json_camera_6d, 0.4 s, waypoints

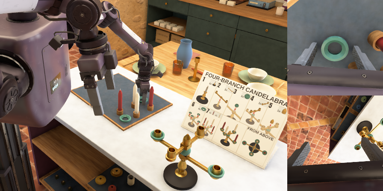R -94 3 696, 13 86 49, 13 -51 85, 110. L -4 17 1574, -6 85 52, 14 52 -84, 76. Base. Camera 866, 6 -85 -52
{"right": {"position": [-0.094, 0.003, 0.696], "rotation": [-0.983, 0.050, 0.179, 0.129, -0.510, 0.851], "gripper": 0.110}, "left": {"position": [-0.004, 0.017, 1.574], "rotation": [0.988, -0.024, 0.154, 0.144, 0.522, -0.841], "gripper": 0.076}, "base": [0.000, 0.000, 0.000]}

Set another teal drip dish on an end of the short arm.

{"right": {"position": [-0.094, 0.003, 0.695], "rotation": [-0.983, 0.050, 0.179, 0.129, -0.510, 0.851], "gripper": 0.110}, "left": {"position": [-0.005, 0.020, 1.575], "rotation": [0.986, -0.029, 0.162, 0.153, 0.521, -0.840], "gripper": 0.036}, "base": [0.000, 0.000, 0.000]}
